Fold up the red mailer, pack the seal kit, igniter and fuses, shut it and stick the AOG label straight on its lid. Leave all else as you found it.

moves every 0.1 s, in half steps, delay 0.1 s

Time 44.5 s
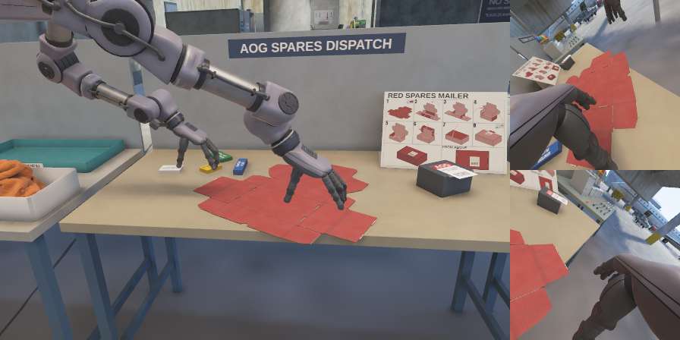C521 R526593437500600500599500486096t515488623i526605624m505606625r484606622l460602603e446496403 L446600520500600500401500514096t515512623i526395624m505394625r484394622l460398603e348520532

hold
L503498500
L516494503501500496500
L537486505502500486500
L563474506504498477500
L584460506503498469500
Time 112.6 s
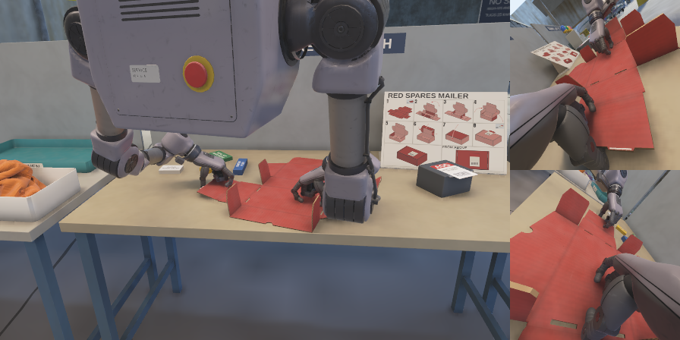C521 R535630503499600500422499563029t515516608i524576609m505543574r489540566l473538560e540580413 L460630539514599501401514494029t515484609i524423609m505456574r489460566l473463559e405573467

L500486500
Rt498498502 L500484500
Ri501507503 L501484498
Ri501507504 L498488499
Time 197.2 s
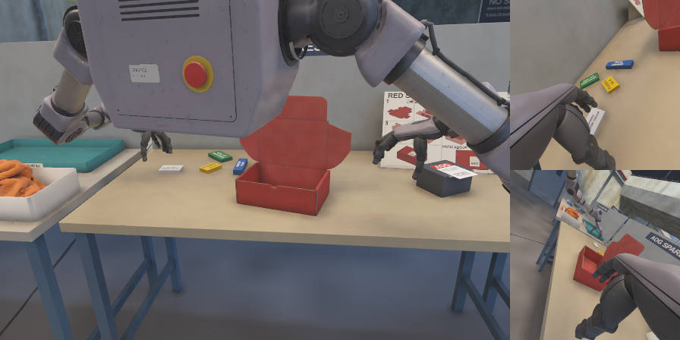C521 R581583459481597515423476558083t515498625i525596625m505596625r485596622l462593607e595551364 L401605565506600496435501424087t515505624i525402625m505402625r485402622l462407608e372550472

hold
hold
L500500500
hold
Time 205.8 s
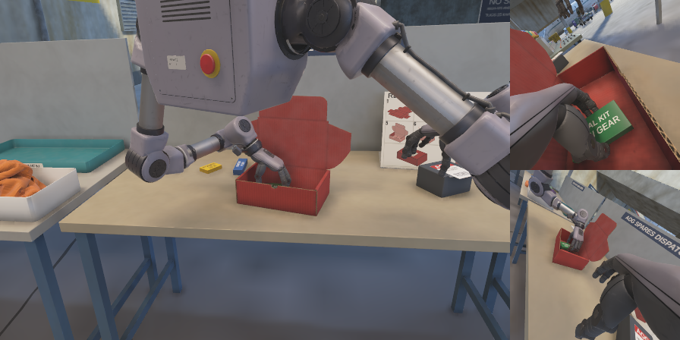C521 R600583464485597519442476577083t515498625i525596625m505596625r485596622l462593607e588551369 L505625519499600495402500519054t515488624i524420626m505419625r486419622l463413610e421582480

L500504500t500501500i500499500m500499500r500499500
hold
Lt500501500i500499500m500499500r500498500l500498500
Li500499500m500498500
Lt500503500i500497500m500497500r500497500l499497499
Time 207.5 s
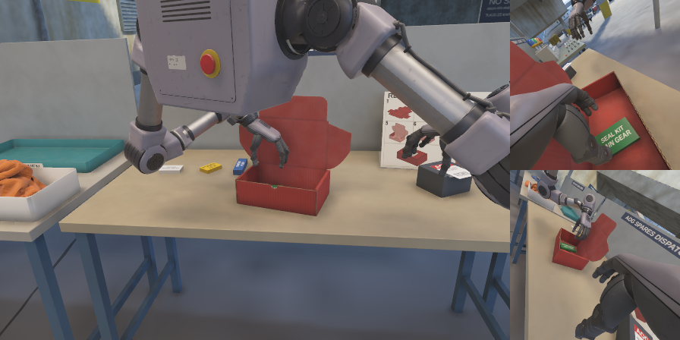C521 R600583464486597519442476577083t515498625i525596625m505596625r485596622l462593607e588551369 L499598519499600495403500522067t515493624i524410626m505412625r486412622l463412609e411577495

L393506533496520499500t500501500i500503500
L394510541497522497500
L401512545497522497500
L405512550498520499500
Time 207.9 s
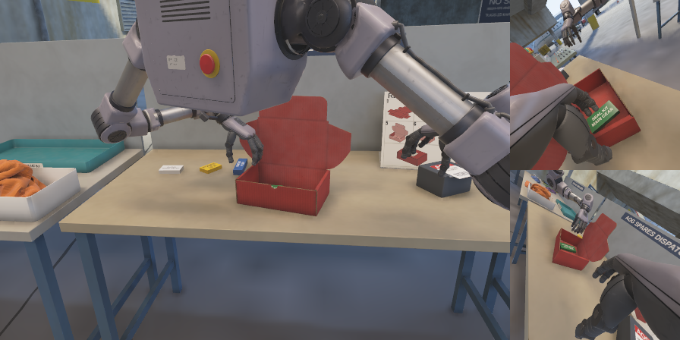C521 R600583464485597519442476577083t515498625i525596625m505596625r485596622l462593607e588551369 L478600527500600492407503537066t515494624i524413626m505413625r486412622l463412609e385555508

L408512559501514498500
L413512568501508498500
L428514578500498500500
L445516587502490501500
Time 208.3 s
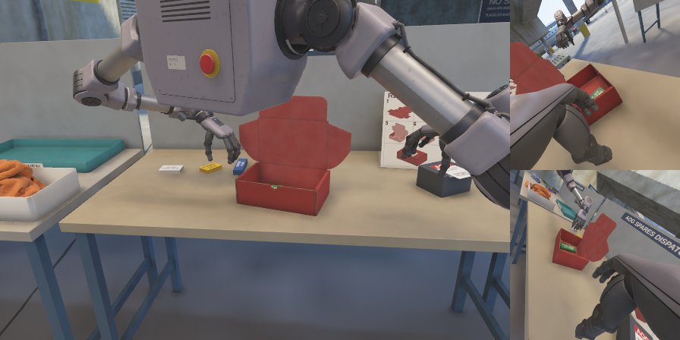C521 R599583464485597519442476577083t515498625i525596625m505596625r485596622l462593607e588551369 L461602538500600493410504543066t515494624i524413626m505413625r486412622l463412609e376536516

L468516593502484501500
L490514602503480503500
L518512602503478503500
L539508599502478504500
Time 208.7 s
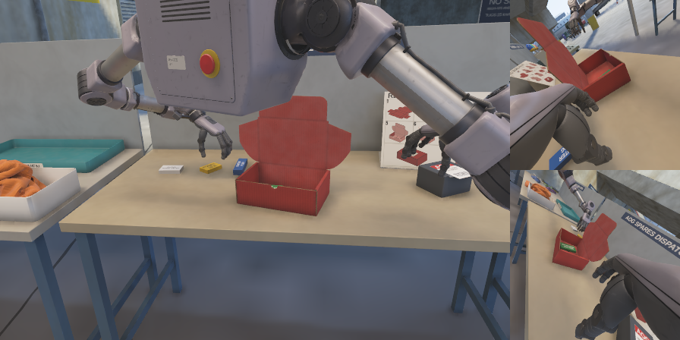C521 R599583464485597519442476577083t515498625i525596625m505596625r485596622l462593607e588551369 L456605561501600494405502530066t515494624i524413626m505413625r486412622l463412609e381541520

L560504590500480503500
L573502583502480504500
L577500570503484503500
L573496557502488501500
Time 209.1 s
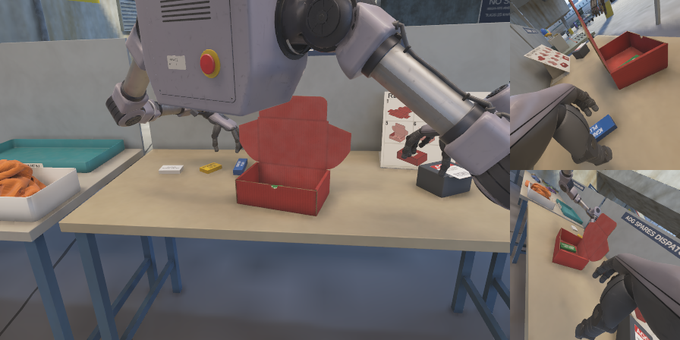C521 R600583464486597519441476577083t515498625i525596625m505596625r485596622l462593607e588551369 L469606579500600494401501517066t515494624i524413626m505413625r486412622l463412609e401556526

L553496537502492501500
L530498520502494501500
hold
hold
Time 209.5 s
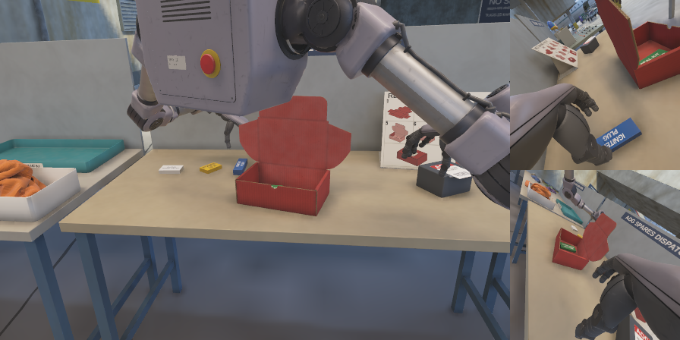C521 R600583464486597519441476577083t515498625i525596625m505596625r485596622l462593607e588551369 L477605584499600494401500513066t515494624i524413626m505413625r486412622l463412609e410559529

L500500500
hold
L500506500
L498536499
L498572499
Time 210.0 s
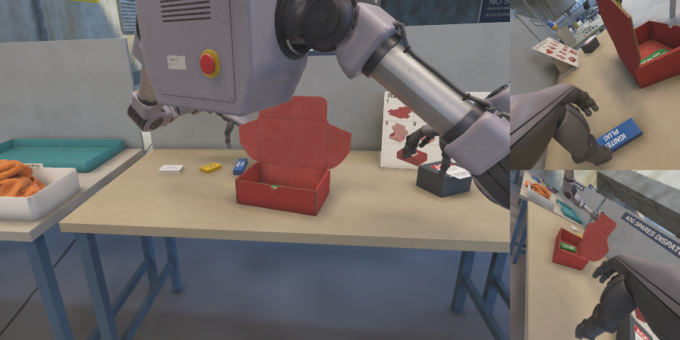C521 R600583464485597519442476577083t515498625i525596625m505596625r485596622l462593607e588551369 L477606584499600495401500513066t515494624i524413626m505413625r486412622l463412609e410560528

L500590497
L500588500
L500562500
L500534500503500500500
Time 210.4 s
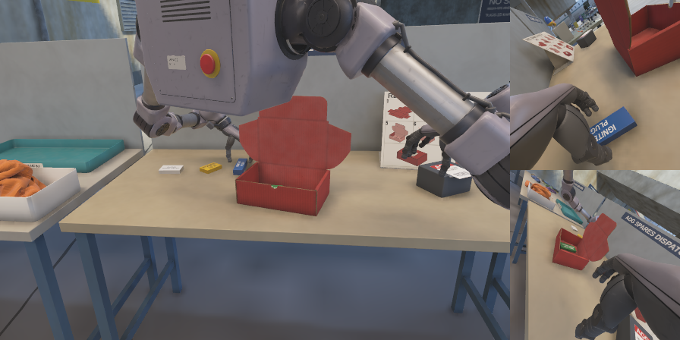C521 R600583464485597519442476577083t515498625i525596625m505596625r485596622l462593607e588551369 L477624584499600494401500513066t515494624i524413626m505413625r486412622l463412609e416565526

L500512500
hold
hold
Lt500499500i500501500m500502500r500502500l500502500
